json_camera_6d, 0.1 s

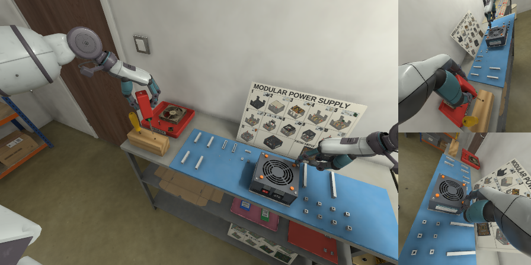R 439 132 611, 6 74 67, -72 -43 55, 0, tips 44 96 117, 40 136 150, 7 50 80. L -209 -110 660, 2 70 72, -95 24 -22, 36, tips 24 -29 153, 30 -86 154, 6 -85 154. Base. Head 20 46. Camera 1520, 0 -70 -72
{"right": {"position": [0.439, 0.132, 0.611], "rotation": [-0.694, 0.512, -0.507, -0.718, -0.432, 0.546], "gripper": 0.000, "thumb": [0.044, 0.096, 0.117], "index": [0.040, 0.136, 0.150], "middle": [0.007, 0.050, 0.080]}, "left": {"position": [-0.209, -0.110, 0.660], "rotation": [0.324, 0.673, -0.665, -0.946, 0.243, -0.216], "gripper": 0.036, "thumb": [0.024, -0.029, 0.153], "index": [0.030, -0.086, 0.154], "middle": [0.006, -0.085, 0.154]}, "base": [0.000, 0.000, 0.000], "head": [0.352, 0.798]}

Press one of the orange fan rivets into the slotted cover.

{"right": {"position": [0.437, 0.138, 0.621], "rotation": [-0.693, 0.511, -0.508, -0.718, -0.432, 0.546], "gripper": 0.000, "thumb": [0.045, 0.096, 0.117], "index": [0.040, 0.136, 0.150], "middle": [0.007, 0.049, 0.081]}, "left": {"position": [-0.207, -0.098, 0.669], "rotation": [0.325, 0.670, -0.667, -0.946, 0.242, -0.217], "gripper": 0.020, "thumb": [0.026, -0.059, 0.144], "index": [0.030, -0.067, 0.149], "middle": [0.006, -0.076, 0.151]}, "base": [0.000, 0.000, 0.000], "head": [0.352, 0.798]}
